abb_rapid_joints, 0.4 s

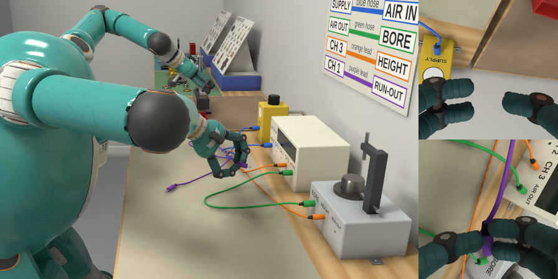R joints 88 68 -80 138 33 -73 68, 480 -127 104, 72 17 -67, 52 50 69, 5, tips 0 -13 130, 12 8 131, -12 10 132. L joints 65 105 -52 138 50 -68 -6, 467 384 173, 70 23 -68, -28 96 4, 23, tips 0 20 129, 12 -20 131, -12 -19 130. Torso joints 463. Base. Camera 272 -1070 512, 13 93 -34, 99 -13 2
T_ROB_R: MoveAbsJ [87.5,67.9,-80.1,138.0,33.0,-72.6,68.1], vmax, fine, tool0;
T_ROB_R: g_MoveTo 4.5;
T_ROB_R: Set_thumb [0.0,-12.8,130.1];
T_ROB_R: Set_index [11.5,8.0,130.5];
T_ROB_R: Set_middle [-11.5,9.7,131.8];
T_ROB_L: MoveAbsJ [65.5,104.8,-52.3,138.3,50.4,-68.2,-6.4], vmax, fine, tool0;
T_ROB_L: g_MoveTo 23.0;
T_ROB_L: Set_thumb [0.0,20.5,129.4];
T_ROB_L: Set_index [11.5,-19.9,130.8];
T_ROB_L: Set_middle [-11.5,-19.4,130.4];
Set_torso [462.7];
Set_base [0.0,0.0,0.0];

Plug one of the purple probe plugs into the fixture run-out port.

T_ROB_R: MoveAbsJ [87.2,68.9,-80.3,138.0,31.6,-71.5,66.9], vmax, fine, tool0;
T_ROB_R: g_MoveTo 0.0;
T_ROB_R: Set_thumb [0.0,1.0,121.0];
T_ROB_R: Set_index [11.5,-1.1,124.3];
T_ROB_R: Set_middle [-11.5,-2.5,124.7];
T_ROB_L: MoveAbsJ [65.5,104.7,-52.3,138.3,50.5,-68.4,-6.4], vmax, fine, tool0;
T_ROB_L: Set_thumb [0.0,21.1,129.3];
T_ROB_L: Set_index [11.5,-20.0,130.8];
T_ROB_L: Set_middle [-11.5,-19.3,130.5];
Set_base [0.1,-0.1,0.0];
